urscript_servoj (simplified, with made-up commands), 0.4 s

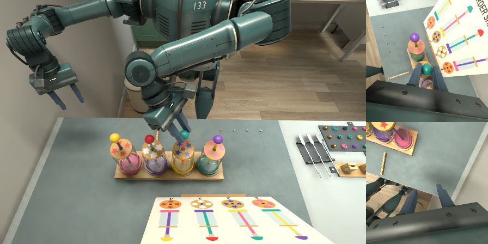R joints 77 58 -60 101 87 -99 -5, 482 -288 234, 12 13 -98, 71 -70 0, 48. L joints 117 7 -114 74 -81 100 -48, 531 108 283, 15 50 -86, 96 -28 1, 27. Torso joints 417. Base. Camera 770 156 726, -52 -11 -84, -24 97 2
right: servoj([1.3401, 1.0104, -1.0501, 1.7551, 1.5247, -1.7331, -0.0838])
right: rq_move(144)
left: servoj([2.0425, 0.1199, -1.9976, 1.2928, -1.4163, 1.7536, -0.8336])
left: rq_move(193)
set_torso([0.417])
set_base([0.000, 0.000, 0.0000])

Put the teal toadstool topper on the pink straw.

left: servoj([2.0204, 0.1264, -2.0078, 1.3196, -1.4323, 1.7290, -0.8134])
left: rq_move(218)
set_base([0.000, 0.000, -0.0003])
